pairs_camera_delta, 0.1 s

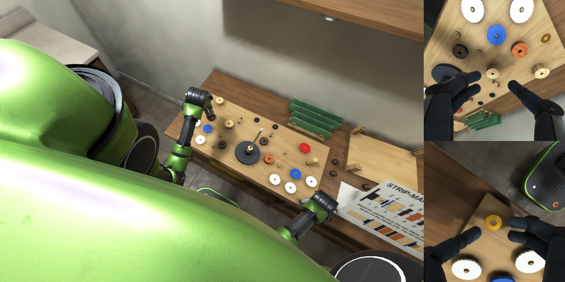R 507 322 824, 0 41 91, -98 16 -7, 36, tips 0 -27 129, 12 27 131, -12 26 131. L -2 -158 843, 31 33 89, -18 -90 40, 42, tips 0 30 146, 12 -29 146, -12 -29 146. Base. Camera 912, 0 -40 -91

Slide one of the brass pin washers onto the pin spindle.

R: position x=-1 y=+3 z=+5 grip=+1 thumb thumb_x=+0 thumb_y=-1 thumb_z=+0 index index_x=+0 index_y=+0 index_z=+0 middle middle_x=+0 middle_y=+0 middle_z=+0 | L: position x=+0 y=+0 z=+0 thumb thumb_x=+0 thumb_y=+0 thumb_z=+0 index index_x=+0 index_y=+0 index_z=+0 middle middle_x=+0 middle_y=+0 middle_z=+0 | base forward=+0 left=+0 turn_left=+0.0
